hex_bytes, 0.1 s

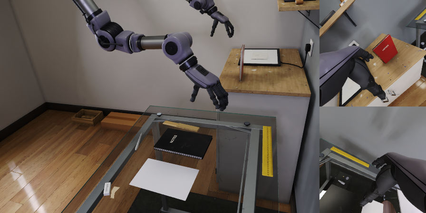R 128 413 783, 0 100 0, 86 0 -51, 96, tips 15 -12 123, 26 105 124, 5 106 125, -16 106 122, -40 102 103. L 336 373 1553, 0 100 0, -86 0 51, 96, tips 15 12 123, 26 -105 124, 5 -106 125, -16 -106 122, -40 -102 103. Base. Camera 603, -5 47 88, 99 10 0

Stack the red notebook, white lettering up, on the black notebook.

80080080080080080000080080080080080080080080080080080080080080080084277D7C17FF8007C70008007F480080080C80080080C80080080D800800800800800800800
